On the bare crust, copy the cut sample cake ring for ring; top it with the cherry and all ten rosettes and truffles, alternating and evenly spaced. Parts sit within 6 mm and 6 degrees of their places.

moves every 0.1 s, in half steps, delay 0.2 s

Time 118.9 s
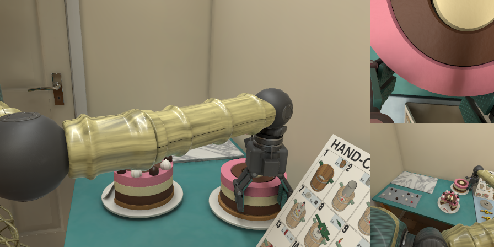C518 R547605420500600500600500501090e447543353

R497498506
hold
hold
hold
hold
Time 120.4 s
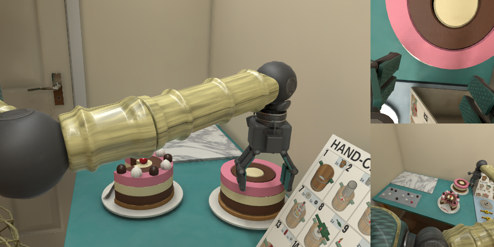C518 R545583420500600501600500501090e446540353

R432466568498500500460
R422492576500500500460
R420504576500500502482
R420508576
R422508576
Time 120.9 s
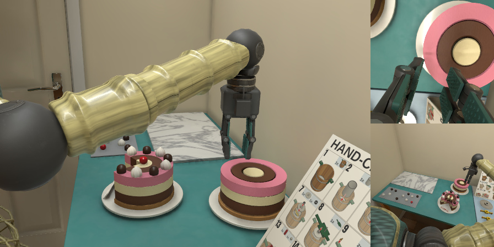C518 R529576437501600500600499501033e446538353

R422510574502502502500
R423510572e505502505
R423512570e509502508
R425512569
R425512569
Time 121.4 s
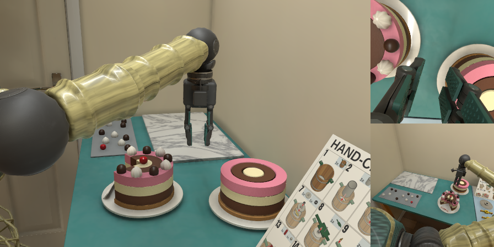C518 R504577460501600500600499501033e448537355

R422508574
R419506578500502502500
R417504580
R417504580
R419506578
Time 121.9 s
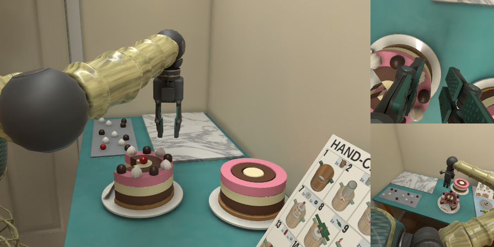C518 R486579478501600499600499500033e454529363

R420508576
R420508576e534462564
R419506578
R419506578502502500500
R419506578
